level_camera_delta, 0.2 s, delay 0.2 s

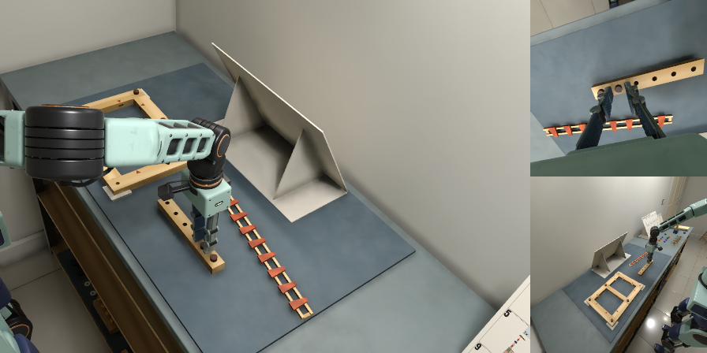R -40 915 772, 0 100 0, -61 0 80, 28. Base. Camera 974, 7 68 73, 99 -10 0

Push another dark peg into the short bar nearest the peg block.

R500508501500500500500
